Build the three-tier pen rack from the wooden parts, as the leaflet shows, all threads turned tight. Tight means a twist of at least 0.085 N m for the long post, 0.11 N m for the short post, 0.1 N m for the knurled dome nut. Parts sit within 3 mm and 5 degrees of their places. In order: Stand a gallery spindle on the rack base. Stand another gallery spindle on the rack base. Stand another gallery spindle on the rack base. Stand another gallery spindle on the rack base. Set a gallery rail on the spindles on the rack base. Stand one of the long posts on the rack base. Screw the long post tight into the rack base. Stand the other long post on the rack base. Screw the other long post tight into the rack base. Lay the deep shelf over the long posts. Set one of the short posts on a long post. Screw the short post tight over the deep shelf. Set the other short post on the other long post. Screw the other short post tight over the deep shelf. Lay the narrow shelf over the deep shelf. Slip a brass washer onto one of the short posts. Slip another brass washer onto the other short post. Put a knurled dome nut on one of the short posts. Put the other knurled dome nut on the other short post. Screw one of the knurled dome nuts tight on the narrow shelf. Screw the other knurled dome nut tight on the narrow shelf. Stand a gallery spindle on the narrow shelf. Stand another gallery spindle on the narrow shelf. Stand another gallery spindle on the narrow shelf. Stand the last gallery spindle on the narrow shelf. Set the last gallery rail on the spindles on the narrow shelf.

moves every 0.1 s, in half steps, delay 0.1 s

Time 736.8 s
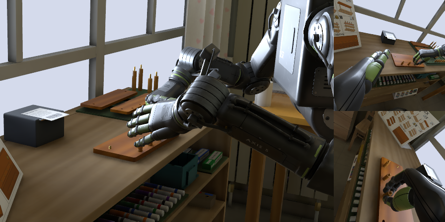C515 R502606601492600495429490430004t515538624i524556625m506557625r490543556l478541551e572580674 L514576513535557574592493462030t556396575i526356596m505346602r483356597l461379588e587573445

R500506500t500507498i499497499m500496499
Rt500502500i500499500m500499500
Rt500499500i500501500m500501500
Rt500497500i500503500m500503500
Rt500495500i500505500m500505500
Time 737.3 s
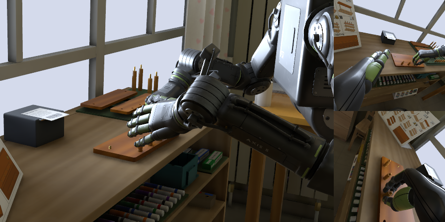C515 R502607601492600495429490430007t515536625i524557625m506558625r490543556l478541551e572580674 L514576513535557574592493462030t556396575i526356596m505346602r483356597l461379588e587573445

Rt500491500i500510500m500510500r500498504l500499502
Ri500508500m500507500r500499504l501498505
Rt500495500i500505500m500504500r500498507l500499504
Rt500499500
Rr500500504l500500502
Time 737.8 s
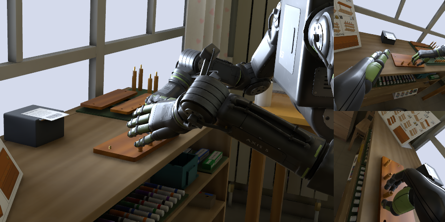C515 R502607601492600495429491430024t515527625i524566625m506567625r490540562l478540555e573580673 L514576513535557574592493462030t556396575i526356596m505346602r483356597l461379588e587573445

Rr500500502
R501494501r500500502
R501490501r500500502l500500502
R500482500r500500502
R500472503t500498500i500501500m500501500
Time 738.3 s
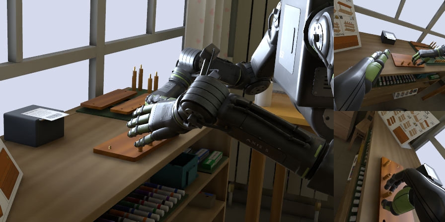C515 R502605601492600495429491430024t515528625i524566625m506567625r490541566l478540558e572580674 L514576513535557574592493462030t556396575i526356596m505346602r483356597l461379588e587573445

R500458514l501500501
R499450530500504500500
R499456561500508500500
R501468588500512500500l500499501e543444553
R505476603499514499500e560432556
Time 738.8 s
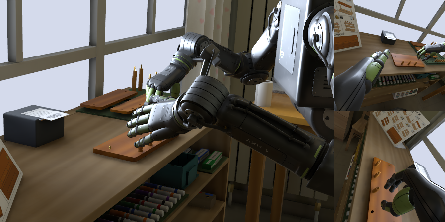C515 R501595613491600495425490434027t515526625i524567625m506568625r490541566l479540559e575570682 L513576513535557574592493462030t556396575i526356596m505346602r483356597l461379588e587574445

R509480605500514497500e566422553
R514484603500514497500e570422543
R519490600501514499500e577448525
R525496597501512499500e579488502
R529498599501514499500
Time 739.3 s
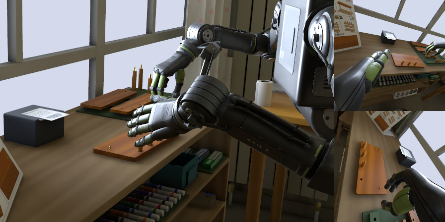C515 R506591643492600496417491445027t515526625i524567625m506568625r490541566l478539560e595556691 L514576513535557574592493462030t556396575i526356596m505346602r483356597l461379588e587574445

R535504599500514497500
R540510596500514497500
R543516590500514497500
R543518582501512499500
R537518565501510499500
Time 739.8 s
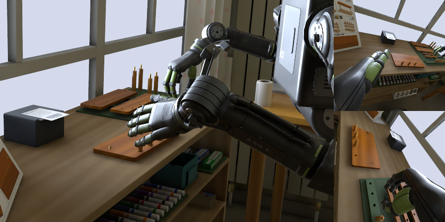C515 R516594665492600496411492455027t515526625i524567625m506568625r490541566l478539560e613564683 L514576513535557574592493462030t556396575i526356596m505346602r483356597l461379588e587574445

R529514548500508497500
R514508525
R504502507501502499500
R500500500
hold
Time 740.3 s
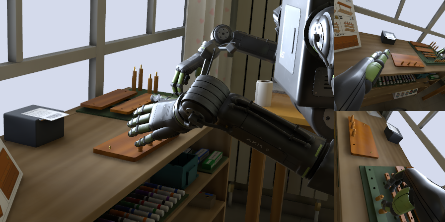C515 R520596672493600497409493458027t515526625i524567625m506568625r490541566l478539560e617565680 L514576513535557574592493462030t556396575i526356596m505346602r483356597l461379588e587573445

hold
hold
R499500499
R497500497
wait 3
R499512499
